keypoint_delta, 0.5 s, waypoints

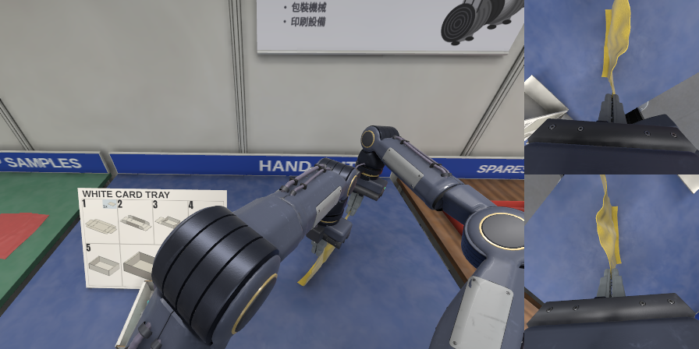R 263 522 509, -15 98 -15, -74 -1 67, 2. L 137 516 370, 0 100 0, 74 0 -67, 1. Base. Camera 1511, 0 61 80, 100 0 0

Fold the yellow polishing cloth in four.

R521512481496500503503500497 L521512481496501503503501497 B500500500
